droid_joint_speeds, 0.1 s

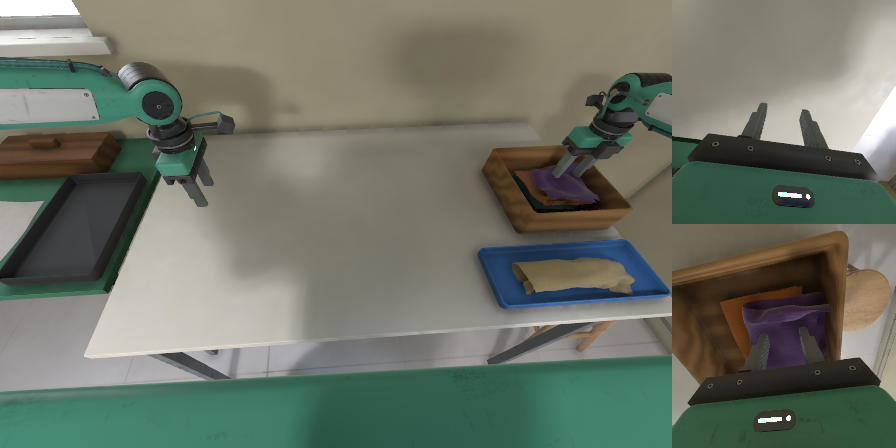R joints 97 62 -113 61 -78 77 -4, 640 -629 75, 0 1 -100, 1 -100 -1, 45. L joints 116 48 -123 110 103 -72 -34, 550 251 145, 0 -1 -100, -100 -1 0, 49. Torso joints 569. Head -3 53. Camera 129 -5 572, 60 -3 -80, -5 -100 0

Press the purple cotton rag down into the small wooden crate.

[-0.10, -0.16, 0.03, -0.26, 0.07, -0.02, -0.10, 0.59, 0.00, 0.00, 0.00, 0.00, 0.00, 0.00, 0.00, 0.56, 0.000, 0.00, 0.00]
